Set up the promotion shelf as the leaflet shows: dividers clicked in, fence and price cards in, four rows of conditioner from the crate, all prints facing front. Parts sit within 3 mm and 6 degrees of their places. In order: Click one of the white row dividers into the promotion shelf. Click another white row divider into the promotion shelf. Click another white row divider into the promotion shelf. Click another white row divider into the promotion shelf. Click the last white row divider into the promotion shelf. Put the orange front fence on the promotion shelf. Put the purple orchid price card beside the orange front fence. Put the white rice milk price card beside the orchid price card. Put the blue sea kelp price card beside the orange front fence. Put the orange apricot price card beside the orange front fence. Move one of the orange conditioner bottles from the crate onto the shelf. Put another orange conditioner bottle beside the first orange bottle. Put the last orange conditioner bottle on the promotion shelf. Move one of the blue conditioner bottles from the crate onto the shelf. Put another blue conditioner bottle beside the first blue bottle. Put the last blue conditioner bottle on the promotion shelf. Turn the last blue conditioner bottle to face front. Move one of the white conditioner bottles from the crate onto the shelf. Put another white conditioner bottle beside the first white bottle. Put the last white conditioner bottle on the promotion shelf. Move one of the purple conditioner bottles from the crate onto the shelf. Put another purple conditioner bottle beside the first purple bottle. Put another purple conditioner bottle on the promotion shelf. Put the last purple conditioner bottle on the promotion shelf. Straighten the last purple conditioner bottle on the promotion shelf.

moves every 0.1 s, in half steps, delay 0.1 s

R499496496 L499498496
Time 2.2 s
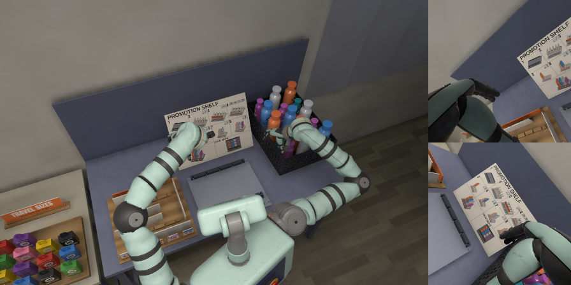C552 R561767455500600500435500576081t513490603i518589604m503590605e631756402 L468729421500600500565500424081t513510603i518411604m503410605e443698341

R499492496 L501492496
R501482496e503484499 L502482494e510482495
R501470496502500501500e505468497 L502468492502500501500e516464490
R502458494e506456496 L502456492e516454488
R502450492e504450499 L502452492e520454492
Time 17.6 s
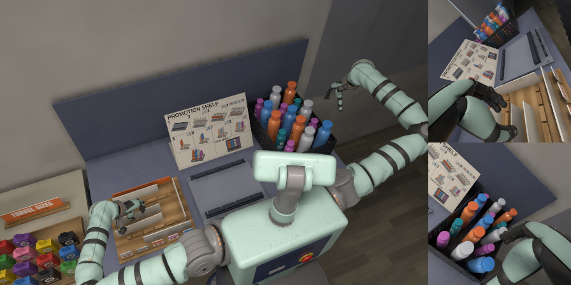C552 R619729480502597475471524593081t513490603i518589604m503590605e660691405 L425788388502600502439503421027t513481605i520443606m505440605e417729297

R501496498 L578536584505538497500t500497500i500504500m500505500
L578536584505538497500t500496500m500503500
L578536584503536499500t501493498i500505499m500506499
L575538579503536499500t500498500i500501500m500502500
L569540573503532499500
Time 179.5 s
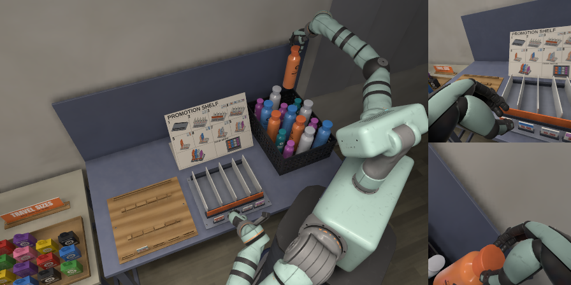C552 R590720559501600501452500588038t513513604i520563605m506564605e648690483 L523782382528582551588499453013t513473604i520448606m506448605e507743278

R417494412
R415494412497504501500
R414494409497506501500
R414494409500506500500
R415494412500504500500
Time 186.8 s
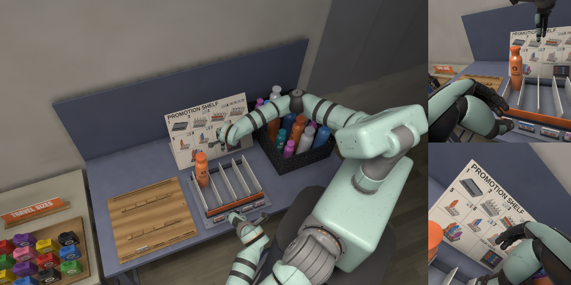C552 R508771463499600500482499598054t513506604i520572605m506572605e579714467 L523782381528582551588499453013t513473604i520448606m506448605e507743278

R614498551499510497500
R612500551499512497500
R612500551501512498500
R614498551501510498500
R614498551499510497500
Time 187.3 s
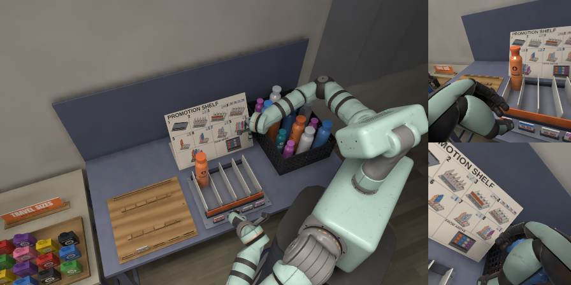C552 R539771477498600501492499600054t513506604i520572605m506572605e605710482 L523782381528582551588499453013t513473604i520448606m506448605e507743278

R614500551499510497500
R612500551499510497500e601468507
R612498551501510498500e601460499
R610498550501510498500
R608498550501510498500
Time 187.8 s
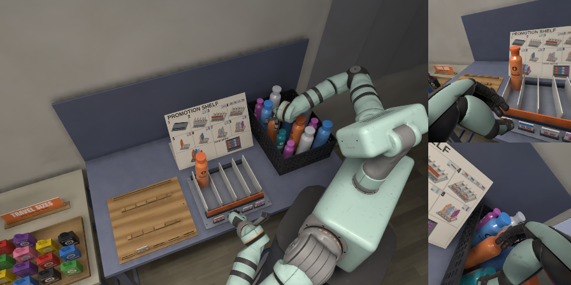C552 R570771491499600500501500600054t513506604i520572605m506572605e635702486 L523782381528582551588499453013t513473604i520448606m506448605e507743278

R607498547501510498500
R603496544500510500500
R587496537500510500500
R566496530501510498500
R542496520501510498500
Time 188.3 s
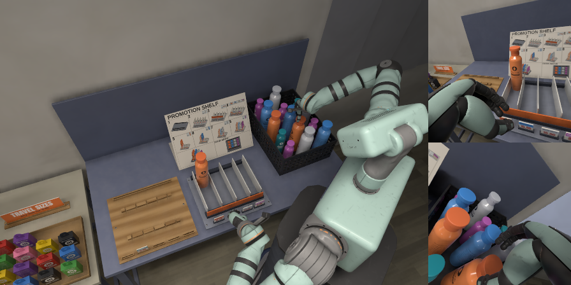C552 R597771504499600500510500600054t513506604i520572605m506572605e657690480 L523782381528582551588499453013t513473604i520448606m506448605e507743278

R524496510500508500500
R510496503500508500500
R503498499
R501498498500504500500
hold
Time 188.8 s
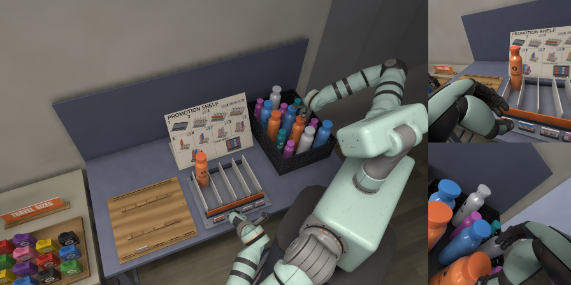C552 R601771506500600500516500599054t513506604i520572605m506572605e661688478 L523782381528582551588499453013t513473604i520448606m506448605e507743278

hold
hold
hold
R497496497
hold
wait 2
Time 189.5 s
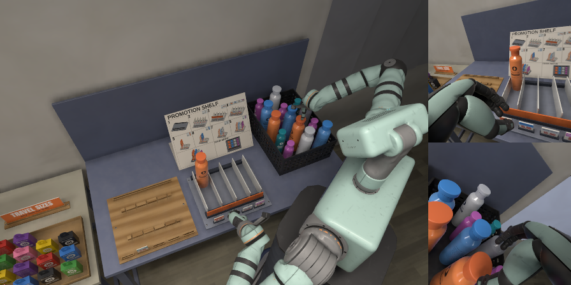C552 R601772506500600500518500598054t513506604i520572605m506572605e660688478 L523782381528582551588499453013t513473604i520448606m506448605e507743278

R501496496501490498500
R501498496501480498500
R501498496500474500500
R501500496500474500500
R501510496500484500500
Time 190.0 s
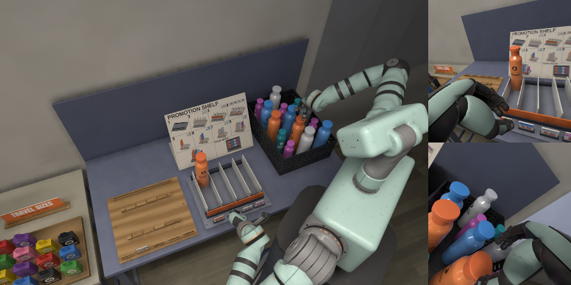C552 R601772506500600500502500600054t513506604i520572605m506572605e662687477 L523782381528582551588499453013t513473604i520448606m506448605e507743278

R501522498499494502500
R501532498
R501536498
R501526498
R501512498
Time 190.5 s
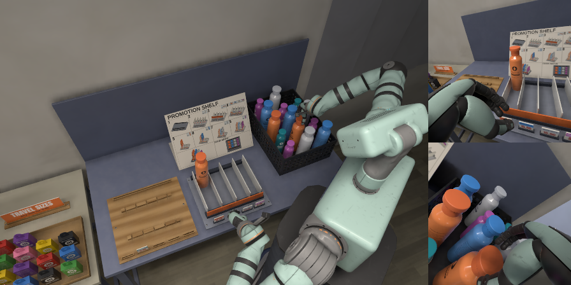C552 R601780506500600500497500600054t513506604i520572605m506572605e661690478 L523782381528582551588499453013t513473604i520448606m506448605e507743278

hold
hold
hold
Rt500506500i500494500m500495500
hold
Rm500495500
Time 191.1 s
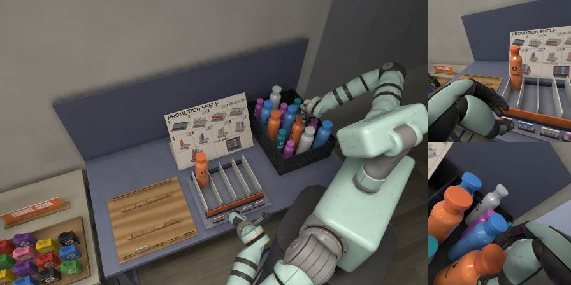C552 R601781506500600500497500600050t513508604i520570605m506570605e661691478 L523782381528582551588499453013t513473604i520448606m506448605e507743278

Rt499505500i500495500m500495500
Rt499504500i500495500m500495500
Rt500504500i500495500m500498500
Ri500499500
Rt501512498i499496499m500496499
Rt501520496i499492499m499492498
Rt501520496i499490499m499490498
R501490498501498498500t501520496i499488498m500488497
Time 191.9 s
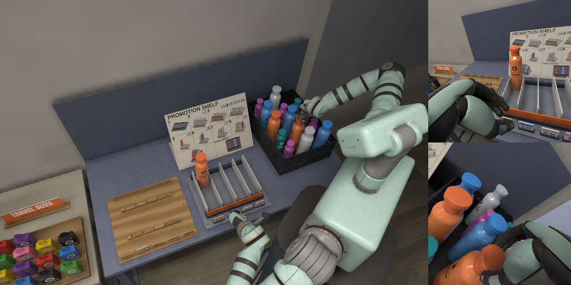C552 R601781506500600500497500600039t513514604i520565605m505566605e661691478 L523782381528582551588499453013t513473604i520448606m506448605e507743278

R501478498501496498500m500488497
R501454498500492500500
R499426497499484502500t502521495
R499400496500478500500
R502384494502474501500
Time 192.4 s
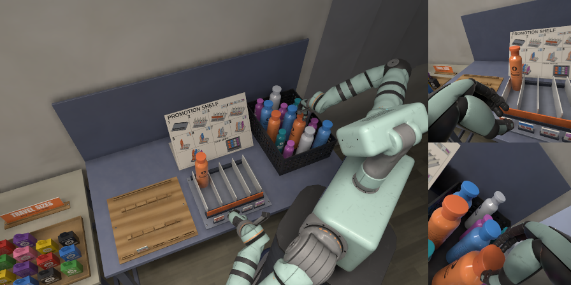C552 R601773506500600500490500599038t513514604i521564605m505565605e664685476 L523782382528582551588499453013t513473604i520448606m506448605e507743278

R499376496500472500500
R499376497500470500500e539446443
R492388491500468500500
R484408484500468500500
R468434475500468500500
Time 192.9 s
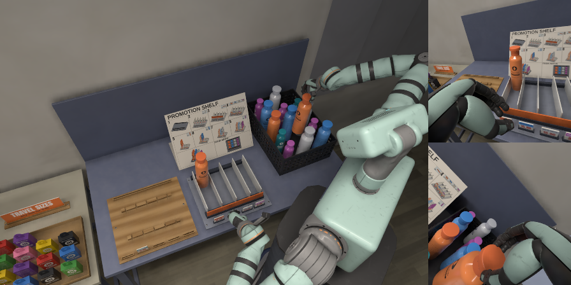C552 R600742505500600501463500593038t513514604i521564605m505565605e674669462 L523782381528582551588499453013t513473604i520448606m506448605e507743278

R453460464499468502500
R436480452499468502500
R420490441500468500500
R411494431500468500500
R406494427497468501500
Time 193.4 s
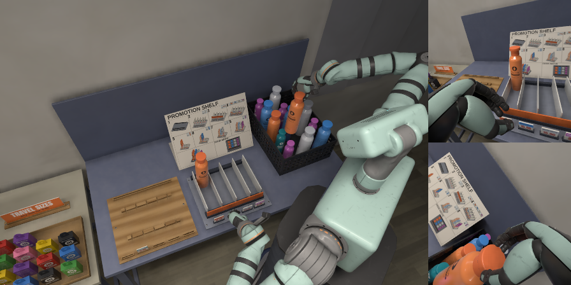C552 R588733496500600501439499579038t513514604i521564605m505565605e672670465 L523782381528582551588499453013t513473604i520448606m506448605e507743278

R404494425497468501500
R403494424500468500500
R404494425502468501500
R405494423499468502500e399538541
R405494423499468502500e393530531
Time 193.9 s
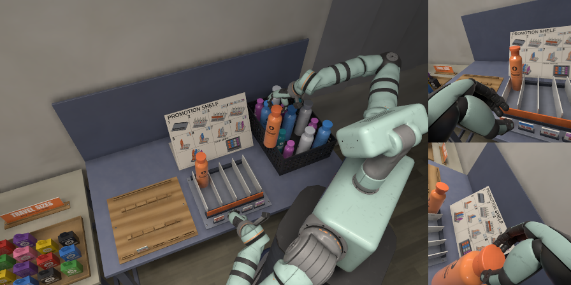C552 R559733474501600501416500554038t513514604i521564605m505565605e650683481 L523782381528582551588499453013t513473604i520448606m506448605e507743278

R406494426499468502500
R406492426499470502500
R406494426499470502500
R406496426499468502500
R405500429499468502500
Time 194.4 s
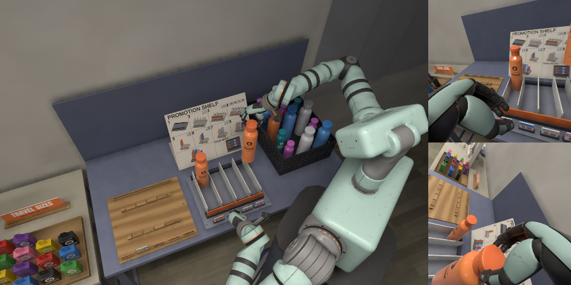C552 R532733454501600500404501526038t513514604i521564605m505565605e619691486 L523782381528582551588499453013t513473604i520448606m506448605e507743278

R403514437499468502500
R400532447501468503500
R404550459501470504500
R412570472499470504500
R426576482499472502500
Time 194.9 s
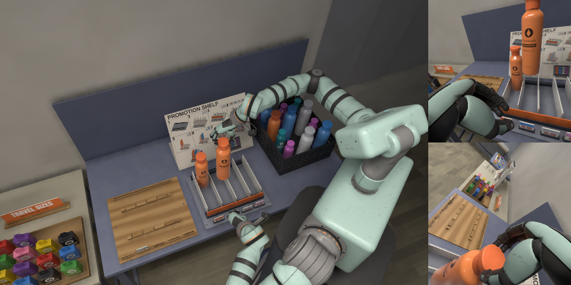C552 R504741437501600500400501496038t513514604i521564605m505565605e590701477 L523782381528582551588499453013t513473604i520448606m506448605e507743278

R444570492501478503500
R462556500501484504500
R480538504499490504500
R494520504
hold
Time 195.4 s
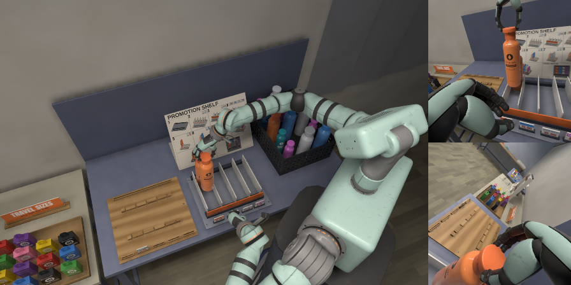C552 R489758434501600500403501477038t513514604i521564605m505565605e580714468 L523782381528582551588499453013t513473604i520448606m506448605e507743278

hold
hold
hold
hold
hold
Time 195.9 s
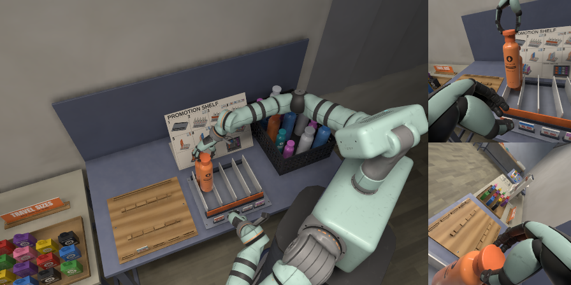C552 R489760434500600500403500476038t513514604i521564605m505565605e580715468 L523782381528582551588499453013t513473604i520448606m506448605e507743278

R506496502
hold
hold
hold
R504496501500498500500t500521496i498489498
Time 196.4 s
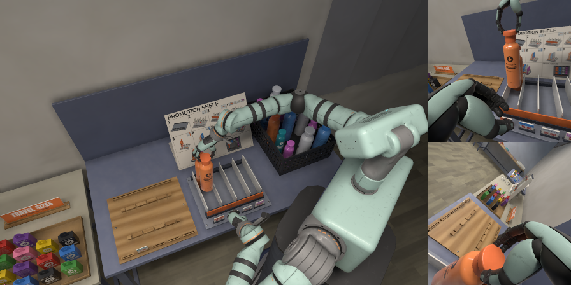C552 R489760435500600500403500476038t513514604i521564605m505565605e580715468 L523782381528582551588499453013t513473604i520448606m506448605e507743278

R502500501
R501512503
R501528503502498501500
R501540503
R501548504500498500500
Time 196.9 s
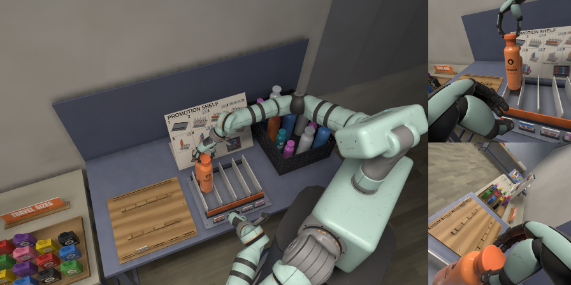C552 R489765435500600500403500475038t512514605i520564605m505565605e580717467 L523782381528582551588499453013t513473604i520448606m506448605e507743278

R503548503
R502542501
R502530501
R504518499
R504508499t502521495m501490497
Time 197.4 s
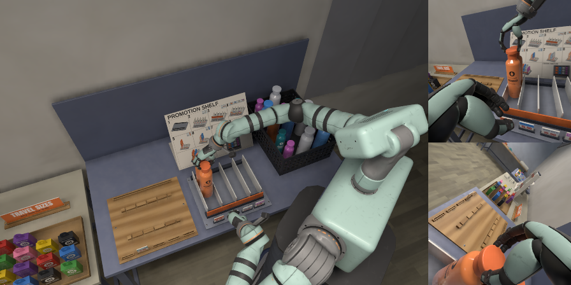C552 R488778436500600500404500474038t512514605i520564605m505565605e580725464 L523782381528582551588499453013t513473604i520448606m506448605e507743278

R502502501
hold
R504500501
hold
hold
